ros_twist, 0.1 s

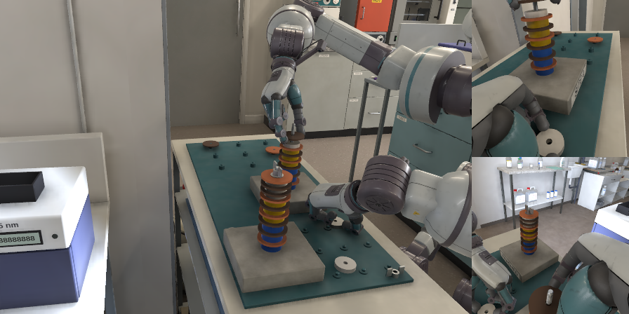R 665 -259 192, -6 42 -91, 99 13 -1, 32, tips 23 21 153, 22 92 155, 9 55 81. L 664 -100 9, -40 -12 -91, -22 98 -3, 21, tips 25 -28 134, 25 -85 135, 8 -55 93. Camera 1363 349 506, -60 -70 -39, -77 64 3

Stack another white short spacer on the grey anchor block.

right_twist: {linear: {x: -0.001, y: -0.002, z: -0.035}, angular: {x: 0.00, y: 0.00, z: 0.00}}
right_gripper: {position: 0.017}
right_thumb: {thumb_x: 0.004, thumb_y: -0.010, thumb_z: 0.000}
right_index: {index_x: 0.000, index_y: 0.000, index_z: 0.000}
right_middle: {middle_x: 0.000, middle_y: 0.000, middle_z: 0.000}
left_twist: {linear: {x: 0.000, y: 0.000, z: 0.000}, angular: {x: 0.00, y: 0.00, z: 0.00}}
left_gripper: {position: 0.019}
left_thumb: {thumb_x: 0.000, thumb_y: -0.010, thumb_z: -0.004}
left_index: {index_x: 0.000, index_y: 0.000, index_z: 0.000}
left_middle: {middle_x: 0.000, middle_y: 0.005, middle_z: -0.021}
